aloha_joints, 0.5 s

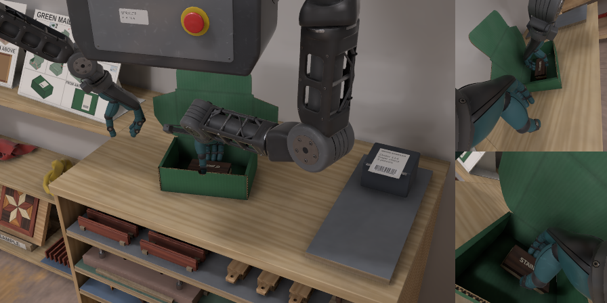R joints -4 7 -61 89 -35 -64 68, 297 65 48, 0 0 -100, 100 8 0, 50, tips 14 11 125, 21 76 126, 4 76 125, -12 75 122. L joints 8 81 -65 125 40 -26 3, 251 278 140, -9 13 -99, -55 82 16, 36, tips 15 -21 124, 21 -72 125, 4 -72 125, -12 -74 122. Torso joints 717. Base. Camera -904 -357 897, 81 24 -54, 28 -96 -2
[0.133, 1.418, -1.134, 2.184, 0.701, -0.447, 0.047, 0.38, 0.015, -0.021, 0.124, 0.021, -0.072, 0.125, 0.004, -0.072, 0.125, -0.012, -0.074, 0.122, -0.073, 0.117, -1.069, 1.561, -0.608, -1.114, 1.181, 0.53, 0.014, 0.011, 0.125, 0.021, 0.076, 0.126, 0.004, 0.076, 0.125, -0.012, 0.075, 0.122, 0.717, 0.000, 0.000, 0.000]

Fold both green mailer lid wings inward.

[0.257, 1.416, -1.181, 2.133, 1.127, -0.481, -0.507, 0.38, 0.015, -0.021, 0.124, 0.021, -0.073, 0.125, 0.004, -0.073, 0.125, -0.012, -0.074, 0.122, -0.095, 0.172, -1.060, 1.729, -0.569, -1.197, 1.101, 0.66, 0.014, 0.007, 0.125, 0.021, 0.086, 0.126, 0.004, 0.086, 0.125, -0.012, 0.086, 0.122, 0.717, 0.000, 0.000, 0.000]
